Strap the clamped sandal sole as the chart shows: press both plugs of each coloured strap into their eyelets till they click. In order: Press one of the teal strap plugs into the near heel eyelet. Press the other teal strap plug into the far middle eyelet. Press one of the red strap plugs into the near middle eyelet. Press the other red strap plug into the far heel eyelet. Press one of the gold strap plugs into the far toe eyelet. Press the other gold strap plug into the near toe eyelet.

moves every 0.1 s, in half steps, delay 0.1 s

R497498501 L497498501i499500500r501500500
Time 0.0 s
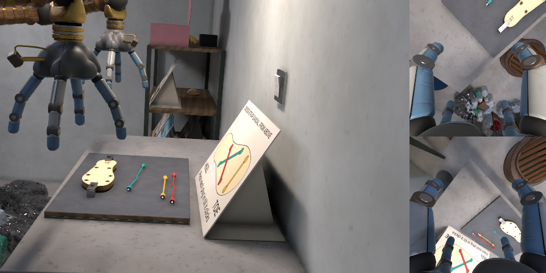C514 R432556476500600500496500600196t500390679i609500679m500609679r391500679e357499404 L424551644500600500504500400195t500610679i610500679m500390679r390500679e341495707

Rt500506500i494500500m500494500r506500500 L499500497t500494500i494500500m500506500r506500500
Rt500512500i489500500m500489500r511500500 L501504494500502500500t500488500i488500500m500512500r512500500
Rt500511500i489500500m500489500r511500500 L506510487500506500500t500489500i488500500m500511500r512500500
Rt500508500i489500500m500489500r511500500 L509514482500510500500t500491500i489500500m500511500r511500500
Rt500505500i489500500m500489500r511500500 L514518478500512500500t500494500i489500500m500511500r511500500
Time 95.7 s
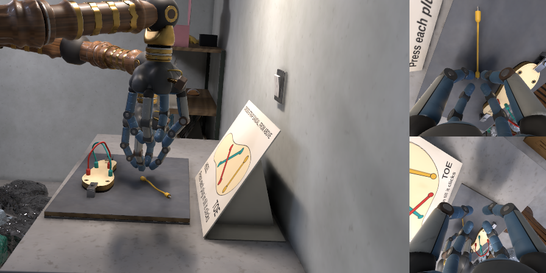C514 R474565505500600500402500522038t500471679i528500679m500529679r471500679e389507445 L462599563500600500482500402028t500524679i524500679m500476679r477500679e390524639

hold
hold
L498498503
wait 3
L496504502500502500500
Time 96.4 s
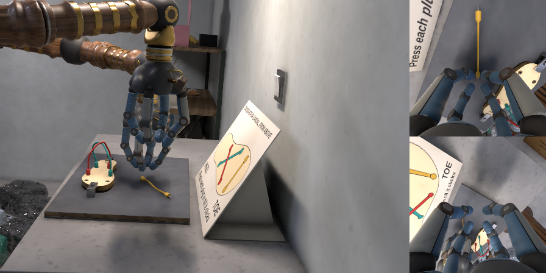C514 R475565504500600500402500522038t500471679i528500679m500529679r471500679e389507445 L463599563500600500482500402028t500524679i524500679m500476679r477500679e390524639

L496512502
L496522502500502500500
L496528502500504500500
L496526502
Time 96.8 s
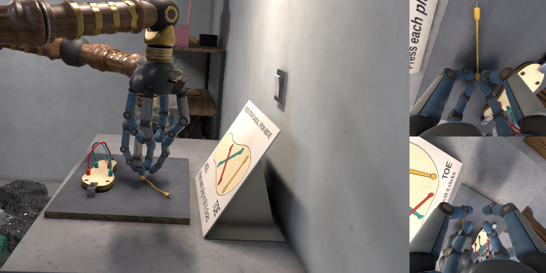C514 R475565504500600500402500522038t500471679i528500679m500529679r471500679e389507445 L462603563500600500480500402028t500524679i524500679m500476679r477500679e390526639

L499518502
L497514501
L497514501
L497512501
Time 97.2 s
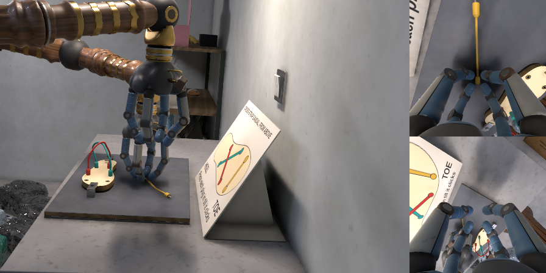C514 R475565504500600500402500522038t500471679i528500679m500529679r471500679e389507445 L462608563500600500479500402028t500524679i524500679m500476679r477500679e389530638

L497508501
L497504501
hold
Lt500498500i497500500m500502500r502500500
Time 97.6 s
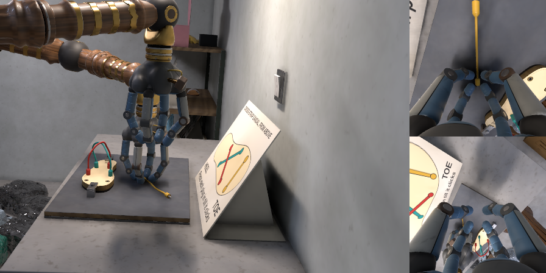C514 R474565504500600500402500522038t500471679i528500679m500529679r471500679e389507445 L462609563500600500479500402027t500523679i524500679m500476679r477500679e389530638

Lt500495500i495500500m500505500r505500500
hold
Lt500495500i495500500m500505500r505500500
L496504502t500495500i495500500m500505500r505500500
Lt500495500i495500500m500499500r499500500
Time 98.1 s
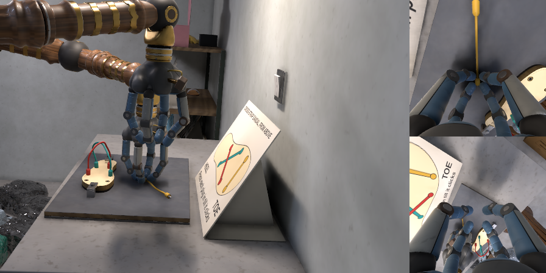C514 R474565504500600500402500522038t500471679i528500679m500529679r471500679e389507445 L462609563500600500479500402018t500518679i519500679m500481679r481500679e389530638

Lt500495500i495500500m499499500r499499500
Lt500498499i496500498m499505498r505499498
Lt500497498i494501497m500509497r509500497
Lt500497498
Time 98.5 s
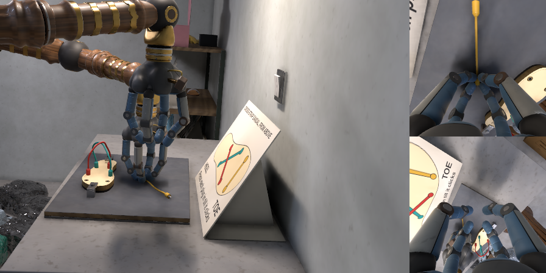C514 R475565504500600500402500522038t500471679i528500679m500529679r471500679e389507445 L462608563500600500479500402014t500514679i515499679m500481679r481500679e389530638

Lt500496498
hold
hold
L497502501t500495497i493500496m499508496r508499496
L497498501i492500496e504494490
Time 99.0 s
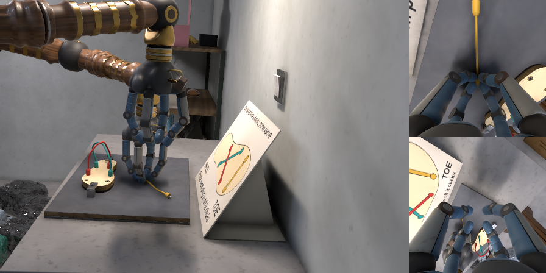C514 R474565504500600500402500522038t500471679i528500679m500529679r471500679e389507445 L462608563500600500479500402013t500515679i516500679m501483679r483501679e389530638

L497490501
L497478501
L498460499497500498500i494501497
L501444498493500496500t500498499i495501498m499504499r504499499
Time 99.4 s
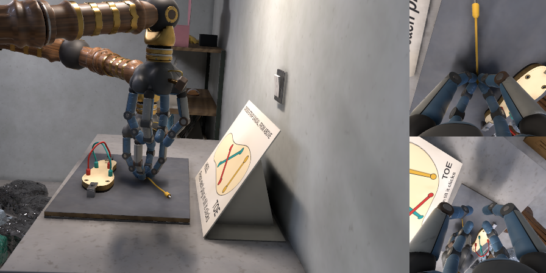C514 R475565504500600500402500522038t500471679i528500679m500529679r471500679e389507445 L462605563500600500479500402008t500513678i514499679m501485678r486501678e389528639

L501430498490500494500m499504498r504499498
L500422496488500493500t500497499i495501497e498470522
L501420494488500493500
L502420497486502492500t500496498i494501496m499505497r505499497
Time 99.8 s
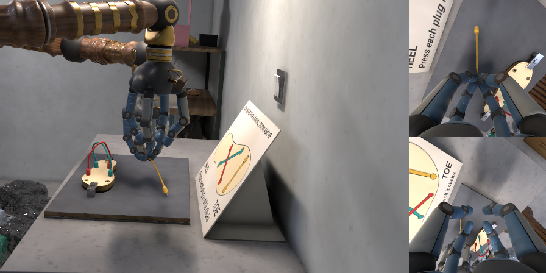C514 R475565505500600500402500522038t500471679i528500679m500529679r471500679e389507445 L463590562506600492479493402008t500513678i514499679m501486678r486501678e389523644

R496498502 L497426501483502489500
R496494507 L494434510480500487500m499506497r506499497e483494551
R496484526 L485446524472500485500i494501497
R496474549 L477454537465500481500
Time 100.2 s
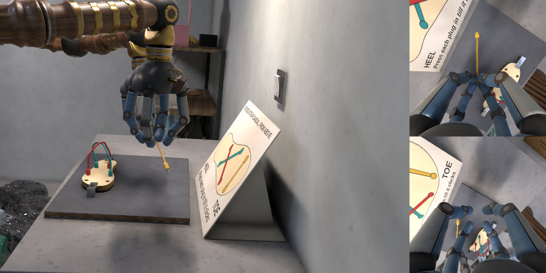C514 R474564505500600500403500522038t500471679i528500679m500529679r471500679e389506445 L463574562515597479477482404008t500513678i514499678m501486678r486501678e386519654

R494462574 L474460543462502479500
R494456590e525476570 L474466538464502478500
R494468597e525478577 L480476528474500484500
R494486597e523492580 L487484518484500492500
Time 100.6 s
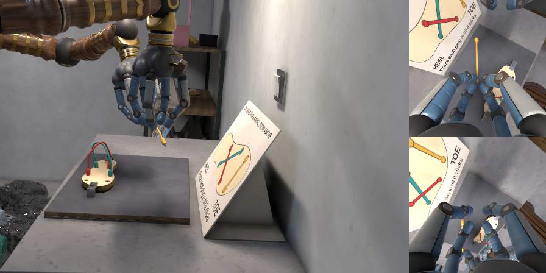C514 R473556525500600500402500522038t500471679i528500679m500529679r471500679e394501459 L458565570530583454471461412008t500513678i514499678m501486678r486501678e370532678

R496508594e522506582 L494494506490502496500m499505498r505499498
R496520587e517510574 Lt500498499i496501498m499504498r504499498
R494518567
R494510541
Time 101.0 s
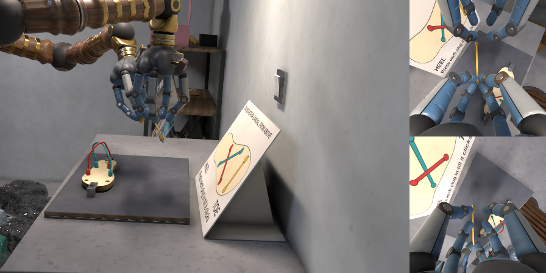C514 R473558543499600499402500522038t500471679i528500679m500529679r471500679e397502471 L458564571531581450470458414008t500513678i514499678m501486678r486501678e367535680

R495504516
hold
hold
hold
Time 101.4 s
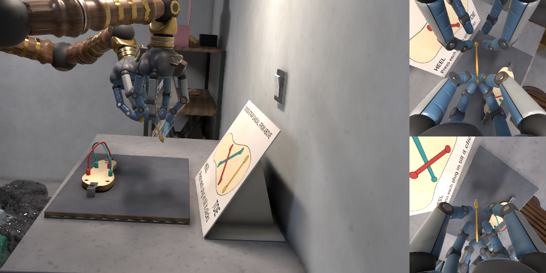C514 R473559547500600500403500522038t500471679i528500679m500529679r471500679e398503475 L458564571531581450470458414008t500513678i514499678m501486678r486501678e367535680

hold
hold
L498498496
R496498495
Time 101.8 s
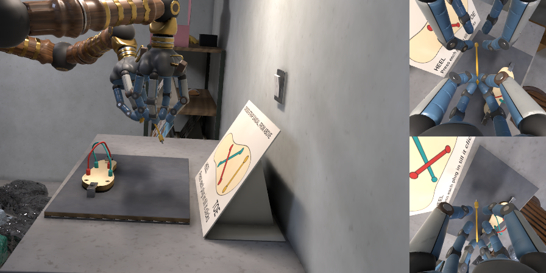C514 R473560547500600500402500522038t500471679i528500679m500529679r471500679e398503475 L458564571531581450470458414008t500513678i514499678m501486678r486501678e367535680

L498498496
hold
hold
hold
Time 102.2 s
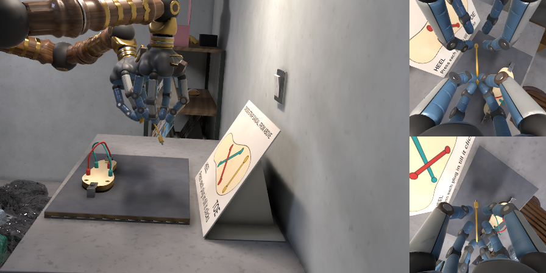C514 R473560546500600500402500522038t500471679i528500679m500529679r471500679e398503474 L458564570531581450470458414008t500513678i514499678m501486678r486501678e367535680

hold
hold
hold
hold
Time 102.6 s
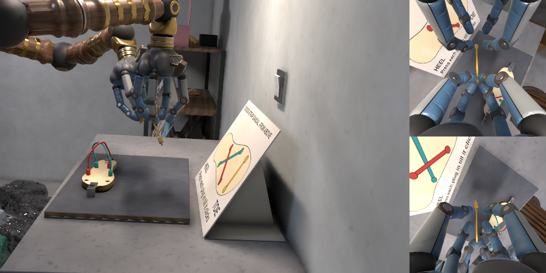C514 R473560546500600500402500522038t500471679i528500679m500529679r471500679e398503474 L458564570531581450470458414008t500513678i514499678m501486678r486501678e367535680

hold
hold
hold
hold
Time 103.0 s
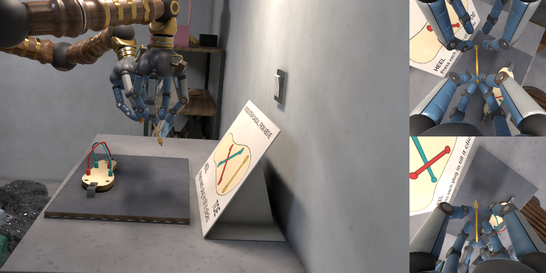C514 R473560546500600500402500522038t500471679i528500679m500529679r471500679e398503474 L458564570531581450470458414008t500513678i514499678m501486678r486501678e367535680

hold
hold
hold
hold
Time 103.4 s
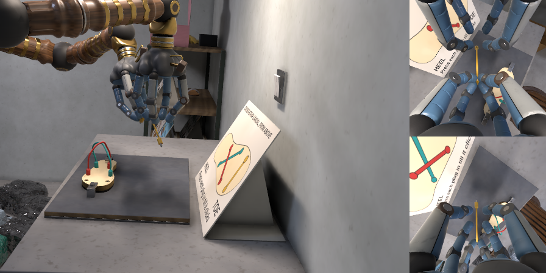C514 R473560546500600500402500522038t500471679i528500679m500529679r471500679e398503474 L458564570531581450470458414008t500513678i514499678m501486678r486501678e367535680

hold
hold
hold
hold
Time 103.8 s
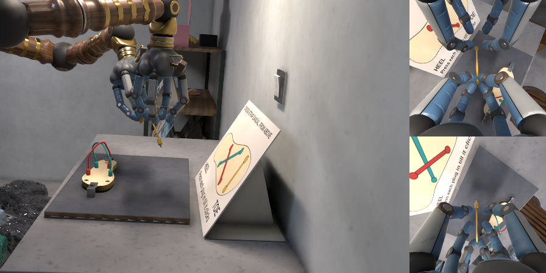C514 R473560546500600500402500522038t500471679i528500679m500529679r471500679e398503474 L458564570531581450470458414008t500513678i514499678m501486678r486501678e367535680

hold
hold
hold
hold
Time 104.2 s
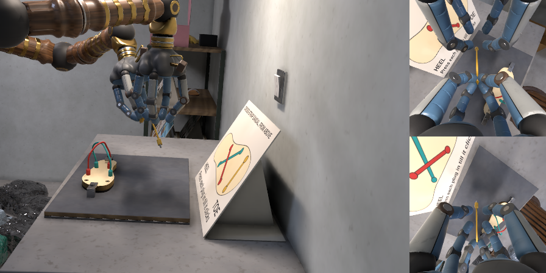C514 R473560546500600500402500522038t500471679i528500679m500529679r471500679e398503474 L458564570531581450470458414008t500513678i514499678m501486678r486501678e367535680

hold
hold
hold
hold
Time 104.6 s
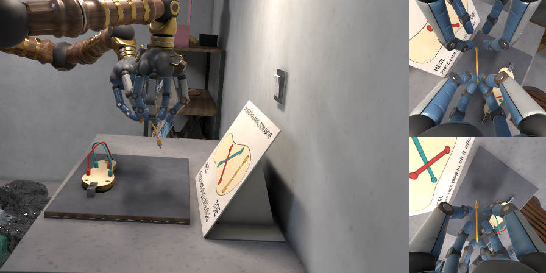C514 R473560546500600500402500522038t500471679i528500679m500529679r471500679e398503474 L458564570531581450470458414008t500513678i514499678m501486678r486501678e367535680

hold
hold
R498506499503500502500t500502500i498500500m500498500r502500500
R500514500505498503500t500505500i495500500m500495500r505500500
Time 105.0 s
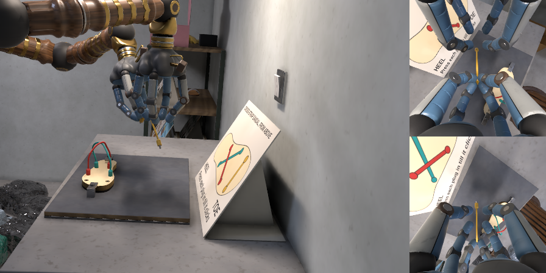C514 R473560546500600500402500522038t500472679i528500679m500529679r471500679e398503474 L458564570531581450470458414008t500513678i514499678m501486678r486501678e367535680

R501528498509498505500i495500500m500495500
R502536497512498507500t500504500i495500500m500495500r505500500
R501534498510496506500t500505497i492500496m500492496r508500496
R500528500508498503500t500501500i499500500m500498500r502500500
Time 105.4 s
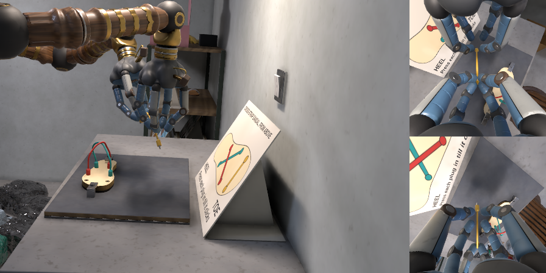C514 R473567546495600507402493520027t500477679i523500679m500523679r477500679e398508474 L458564570531581450470458414008t500513678i514499678m501486678r486501678e368535680

R497522501
R496516500
R496510500
R497506498
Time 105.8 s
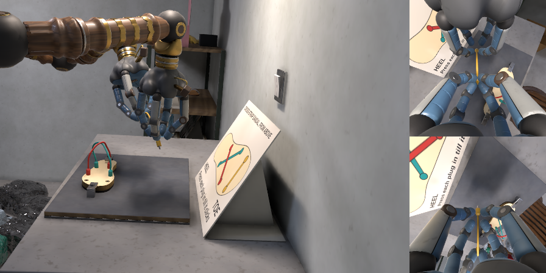C514 R473571547494599509402492519025t500477679i522500679m500522679r478500679e397512473 L458564570531581450470458414008t500513678i514499678m501486678r486501678e367535680

R497502498
hold
hold
R495512504e503502514
R493524507t500502500i497500500m500497500r503500500e502510513
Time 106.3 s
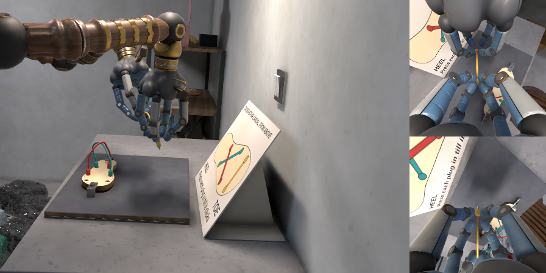C514 R473572547494599509402492519025t500477679i522500679m500522679r478500679e397513473 L458564570531581450470458414008t500513678i514499678m501486678r486501678e367535680

R492520505t500505500i495500500m500494500r505500500e501512510
R494512501i494500500r505500500
R497506498t500505500i494500500m500494500r505500500
Rt500505500i494500500m500494500r505500500
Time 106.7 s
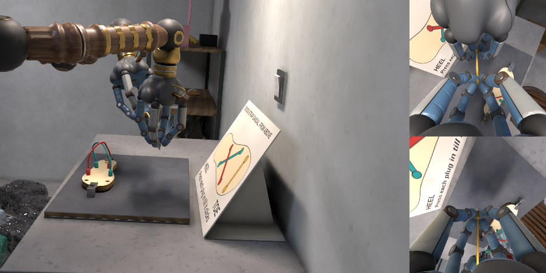C514 R473577548494599509402492519017t500482679i518500679m500518679r481500679e397514473 L458564570531581450470458414008t500513678i514499678m501486678r486501678e368535680

Rt500505500i494500499m500494499r506500499
Rt500505500i494500499m500493499r506500499
Rt500503499i495500498m500494498r504500498
Rt500506497i491500496m500490495r509500496
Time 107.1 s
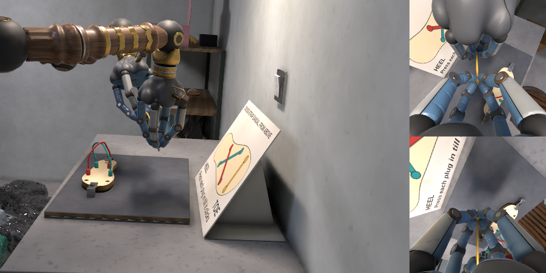C514 R473577548494599509402492520009t500486680i514500680m500514680r485500680e397514473 L458564570531581450470458414008t500513678i514499678m501486678r486501678e368535680

Ri490500495m500489494
Rm500490495r509500496
Rt500508496i489500494m500488494r511500495 Lr503499498
Rt500510494i486500492m500485491r514500492 Lt500501499i499501499m499500499r500499499
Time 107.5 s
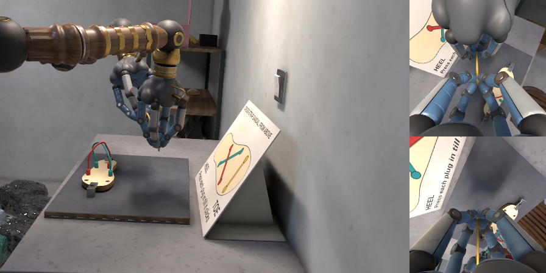C514 R473577548494599509402492520008t500486680i513500680m500513680r486500680e397514473 L458564570531581450470458414008t500513678i514499678m501486678r486501678e368535680

Ri485500492m500484491r515500492 Lt500507500i506501500m499494500r494499500
Lt500510501i510501501m499490501r490499501
Rt500510495 Lt500509501i510501501
Lr494500501
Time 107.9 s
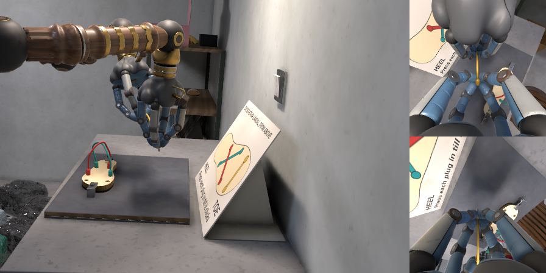C514 R473577548494599509402492520007t500486679i513500680m501512680r487500680e397514473 L458564570531581450470458414019t500520679i519499678m500481678r482500678e368535680

hold
hold
hold
hold
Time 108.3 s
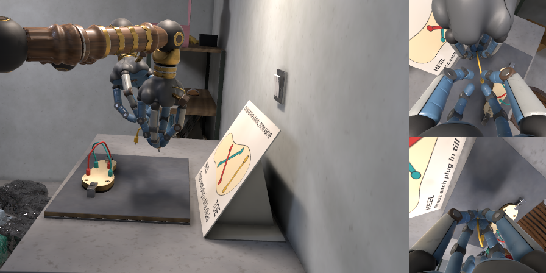C514 R473577548494599509402492520006t500487679i513500680m501512680r487500680e397514473 L458564570531581450470458414029t500524679i525500679m500476679r476500679e368535680

hold
L496498500
L494496501
R496498500500498500500 L492490509
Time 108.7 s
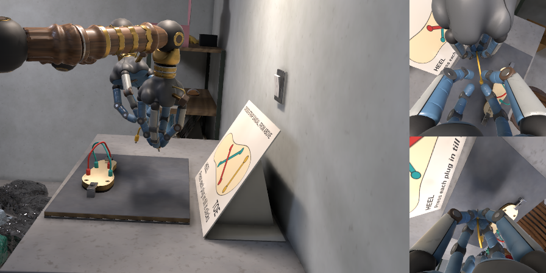C514 R473577548494599509402492520006t500487679i513500680m501512680r487500680e397514473 L458564570531581450470458414029t500524679i525500679m500476679r476500679e367535680

R491498499500496500500 L488484516
R476498497501486503500 L483484527
R459498494504476505500 L483488539e480498525
R443498490506466506500 L487500555e472504530
